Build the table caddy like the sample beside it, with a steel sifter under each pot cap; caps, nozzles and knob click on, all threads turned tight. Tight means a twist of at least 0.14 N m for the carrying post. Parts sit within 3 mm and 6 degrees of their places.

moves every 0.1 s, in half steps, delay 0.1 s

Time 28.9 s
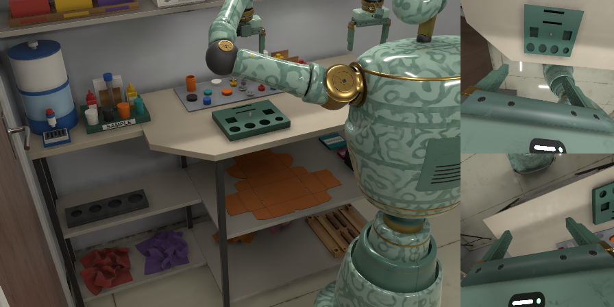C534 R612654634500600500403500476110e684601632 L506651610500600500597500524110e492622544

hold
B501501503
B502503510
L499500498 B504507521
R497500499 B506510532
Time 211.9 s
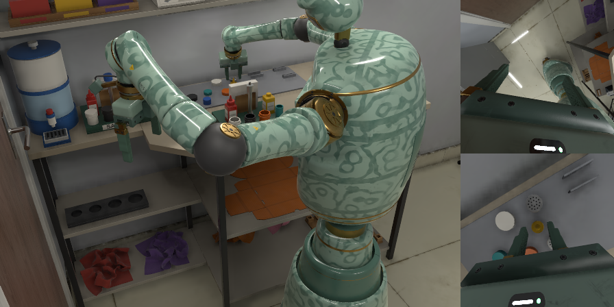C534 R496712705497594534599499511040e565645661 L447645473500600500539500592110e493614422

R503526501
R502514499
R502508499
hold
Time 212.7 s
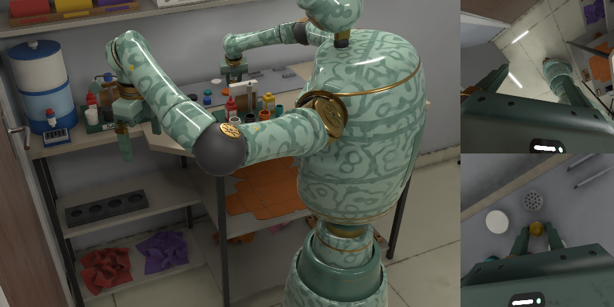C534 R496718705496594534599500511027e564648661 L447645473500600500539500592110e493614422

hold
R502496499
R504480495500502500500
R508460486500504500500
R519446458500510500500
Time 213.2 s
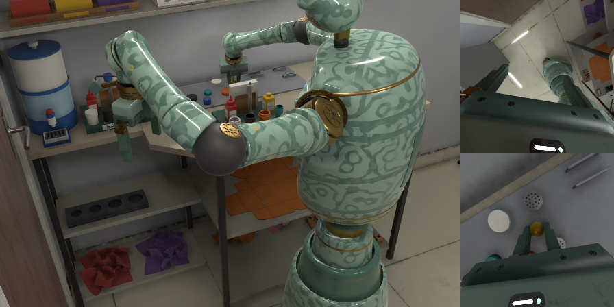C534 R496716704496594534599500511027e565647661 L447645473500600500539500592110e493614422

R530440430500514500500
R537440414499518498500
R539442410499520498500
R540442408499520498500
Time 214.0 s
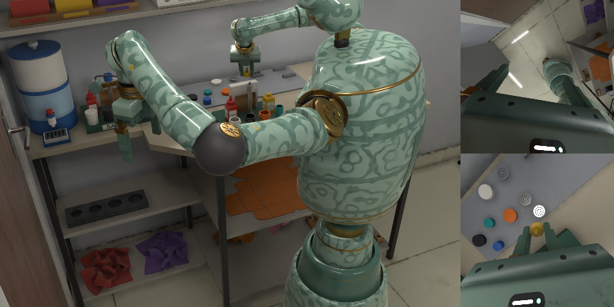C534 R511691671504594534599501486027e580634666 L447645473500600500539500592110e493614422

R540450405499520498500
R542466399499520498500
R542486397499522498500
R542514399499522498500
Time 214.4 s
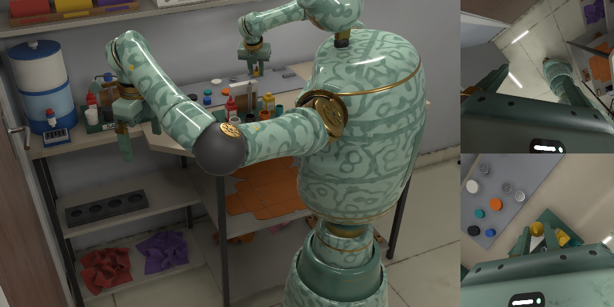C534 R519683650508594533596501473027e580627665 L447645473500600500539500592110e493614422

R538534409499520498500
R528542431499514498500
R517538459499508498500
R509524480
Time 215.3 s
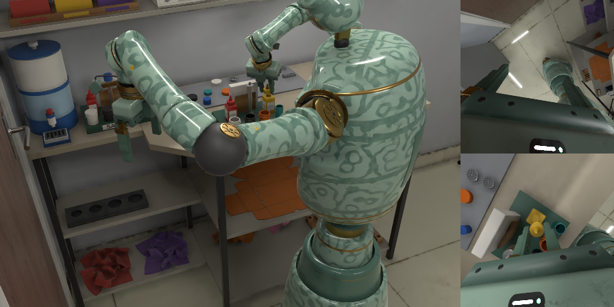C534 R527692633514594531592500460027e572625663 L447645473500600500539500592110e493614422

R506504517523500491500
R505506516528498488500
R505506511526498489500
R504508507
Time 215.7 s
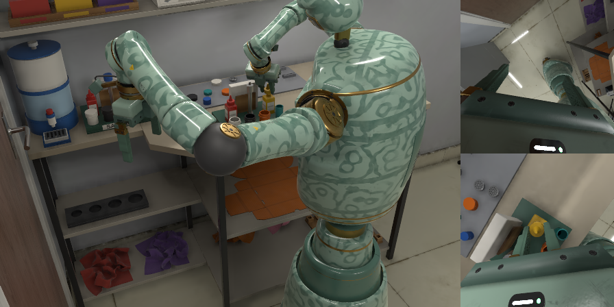C534 R528693635519588543592500460027e566623661 L447645473500600500539500592110e493614422

R503510505506500499500
R504508507
R505502509498500501500
R503500505485500507500
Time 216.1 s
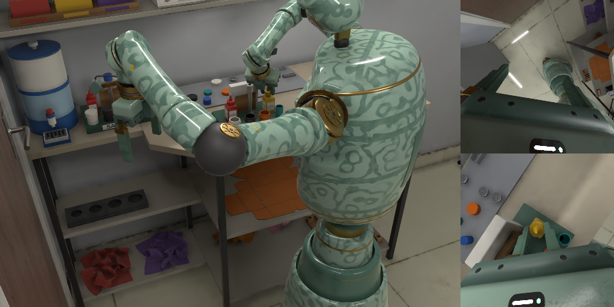C534 R528695637522584550592500460027e562623660 L447645473500600500539500592110e493614422

R504502502472500512500
R503504501469502514500
R503504501472502512500
R501506497484500508500
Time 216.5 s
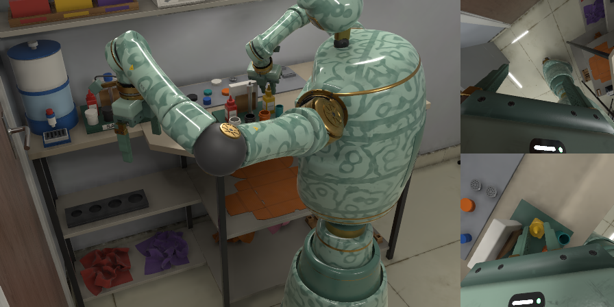C534 R529695638516592536592500460027e574627664 L447645473500600500539500592110e493614422

R501508497
hold
hold
hold
R502510499
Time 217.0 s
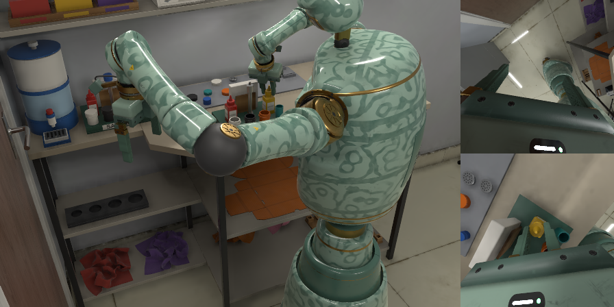C534 R529696637512595529592501460027e578629665 L447645473500600500539500592110e493614422

R502516499
R503524501
R506528501499500498500
R506530501
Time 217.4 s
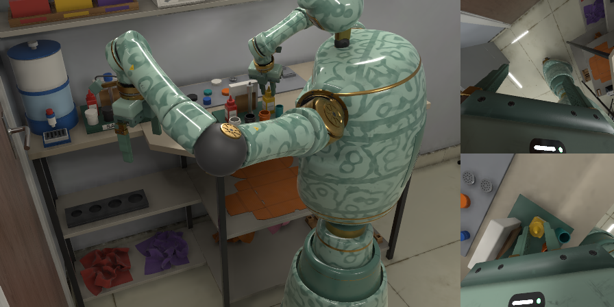C534 R528697637512595530592501460027e578630665 L447645473500600500539500592110e493614422

R505532504
hold
hold
hold
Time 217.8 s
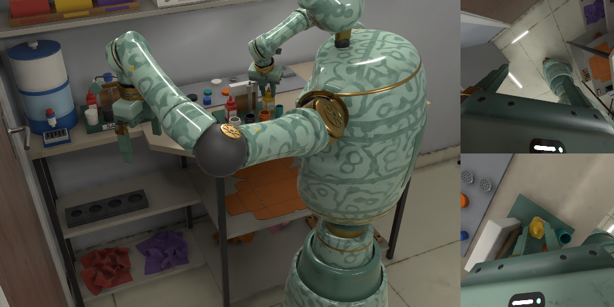C534 R528698637512595530592501460027e578630665 L447645472500600500539500592110e493614422

R506514501
R504506500498500497510
R503504498498500497507
hold
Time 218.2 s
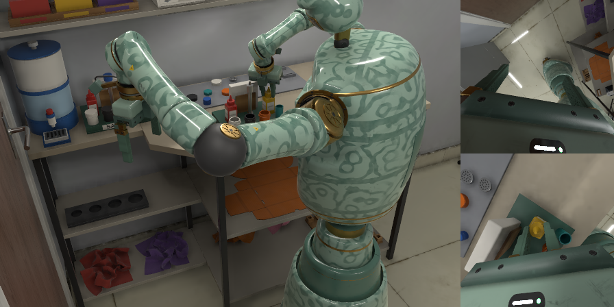C534 R528698637512595530592501460034e578630665 L447645473500600500539500592110e493614422

hold
R503502501
R503486501
R501464502
R496434505
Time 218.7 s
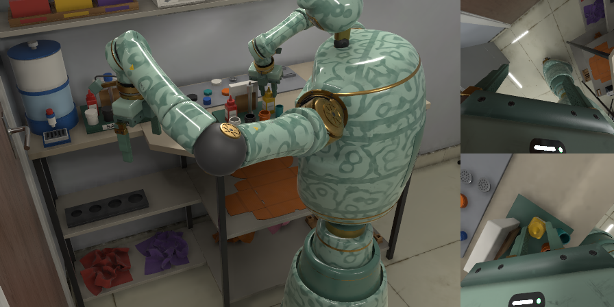C534 R529697637513595529592500460034e578630665 L447645473500600500539500592110e493614422

R493418516500496500500
R482434546500488500500
R470464577500480500500
R466498594501476497500
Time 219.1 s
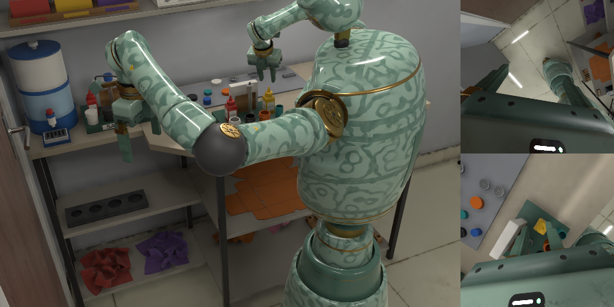C534 R527683642511595530593500464034e582624665 L447645473500600500539500592110e493614422

R465520596502476499516
R467540591503476501500
R468552585503478501500
R470560584503478501500
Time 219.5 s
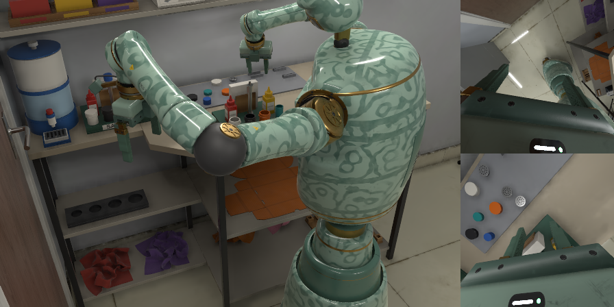C534 R519685661507595532598500480050e585630666 L447645473500600500539500592110e493614422

R468562585501478502500
R467560584501476502500
R469560583503476501500
R469560580503478501500
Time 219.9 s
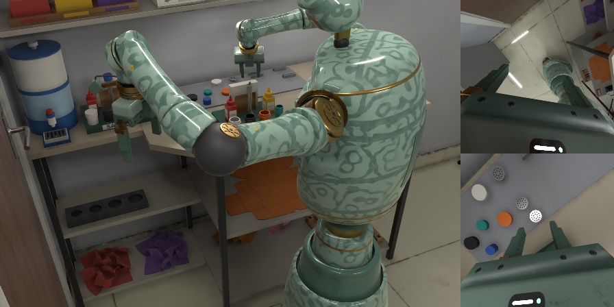C534 R512697679502595533600500496050e583637666 L447645473500600500539500592110e493614422

R471558574501480502500
R479552553501486502500
R489544528501492502500
R496526509504496502500
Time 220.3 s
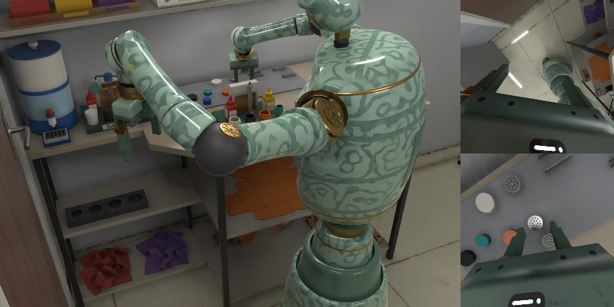C534 R506709693498594533600499509050e578642665 L447645473500600500539500592110e493614422

hold
hold
hold
hold
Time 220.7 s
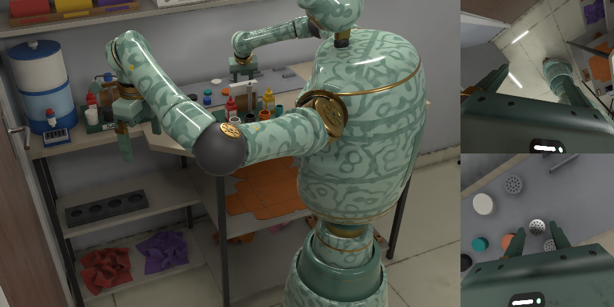C534 R506712695496594534599500511050e578644665 L447645473500600500539500592110e493614422

R500512500
R500522500e490502499
R499524498
R500520500
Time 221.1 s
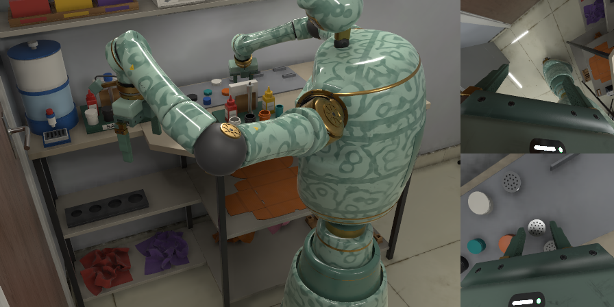C534 R505716695496594534599500511050e577644665 L447645473500600500539500592110e493614422

R502514499
R502508499
hold
hold
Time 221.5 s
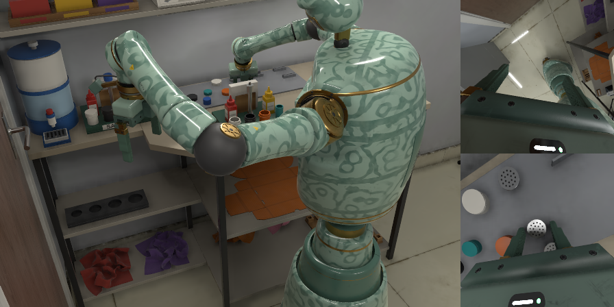C534 R505718695496594534599500511050e576645665 L447645473500600500539500592110e493614422

R500498500499500498486
hold
hold
R500498500501500502497
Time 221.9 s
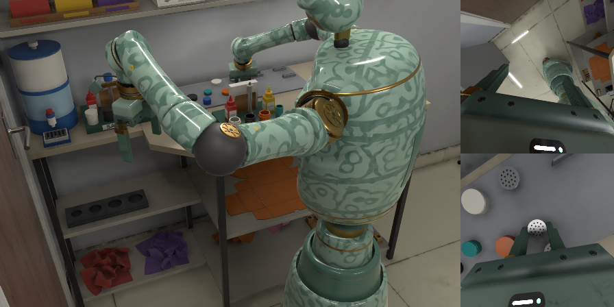C534 R505718695497594534599499511037e576645665 L447645473500600500539500592110e493614422

hold
R502500499
R502496499500500500496
R501480494500500500509
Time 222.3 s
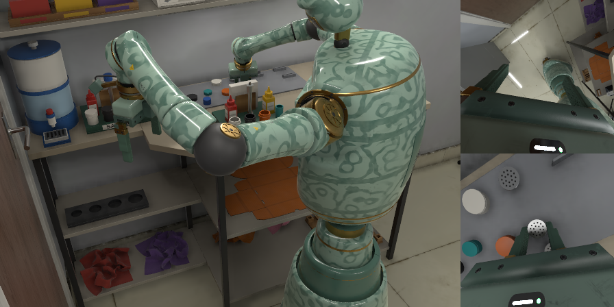C534 R505718695496594534599500511036e576645665 L447645473500600500539500592110e493614422

R499458487500498500500
R497442460500496500500
R495434430500494500500
R494432414499494498500
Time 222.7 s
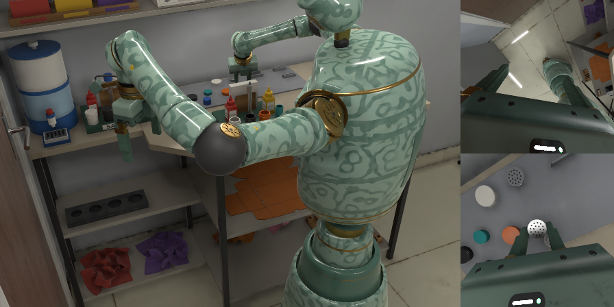C534 R505709689495594535599501513037e578642665 L447645473500600500539500592110e493614422

R494430410499494498500
R491432409499492498500
R493434408499492498500
R492432406499492498500e479464496
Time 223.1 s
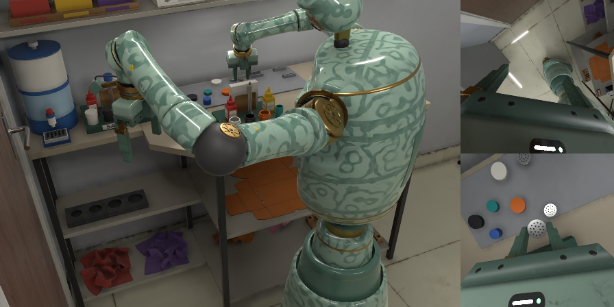C534 R504695670493594534598500518037e579637666 L447645473500600500539500592110e493614422

R492434406500492500500e472460493
R491442402500492500500e462456488
R491450398499492498500e456456485
R491456393499492498500e445460480
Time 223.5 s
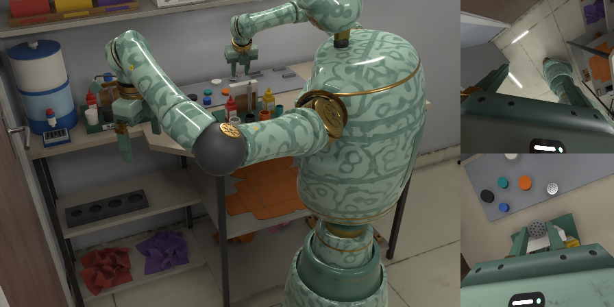C534 R502682650491594534597500524037e574629664 L447645473500600500539500592110e493614422

R491468390499492498500e440464476
R492496395500492500500e439474474
R493528401498492501500
R494554405498492501500
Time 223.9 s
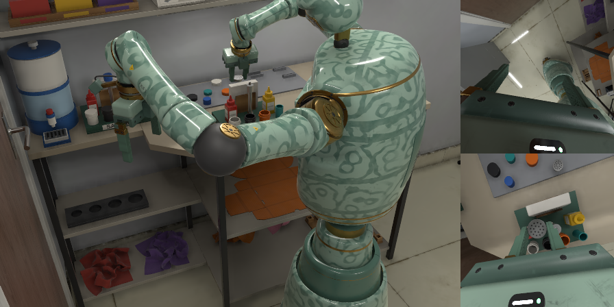C534 R501678628490594534596500529037e562622659 L447645473500600500539500592110e493614422

R492566411500492500500
R493572415500492500500
R496572420498494501500
R498560443498494501500
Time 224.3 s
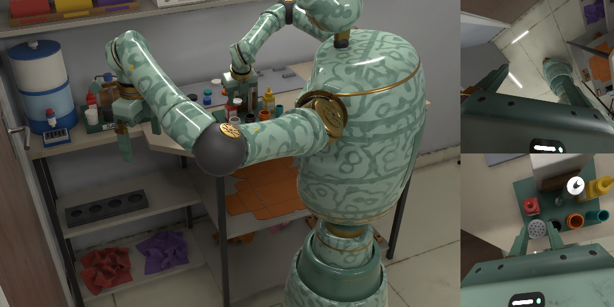C534 R500693609488594533594500534037e547625652 L447645473500600500539500592110e493614422

R500544465
R501524486
R500508496
hold
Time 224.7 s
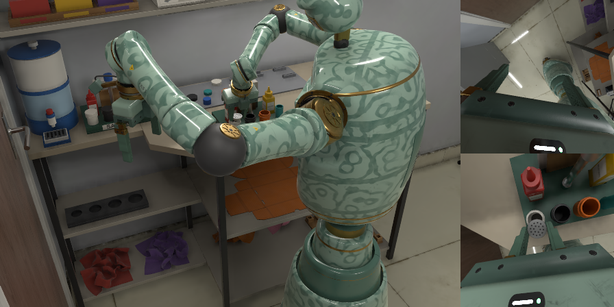C534 R499701602488594532593500536037e540631647 L447645473500600500539500592110e493614422

hold
R498500508
R494502518501500497500
R493506519
